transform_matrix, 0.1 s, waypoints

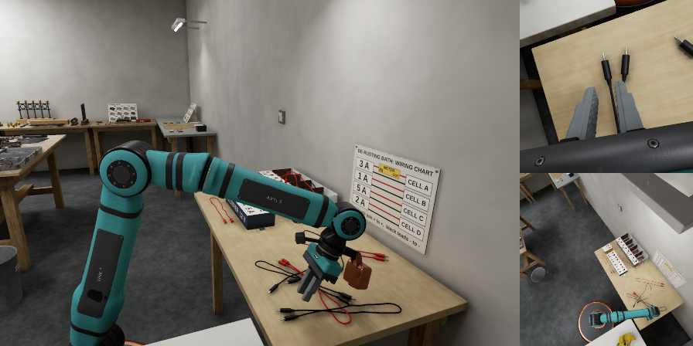R 559 -356 80, -43 13 -89, 29 96 1, 21. Camera 76 -890 619, 51 81 -28, 85 -53 1
matrix: -0.856 0.286 -0.430 0.559 0.253 0.958 0.135 -0.356 0.451 0.007 -0.893 0.080; gripper: 0.021

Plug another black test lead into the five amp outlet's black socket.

matrix: -0.857 0.285 -0.430 0.555 0.254 0.959 0.130 -0.356 0.449 0.002 -0.893 0.073
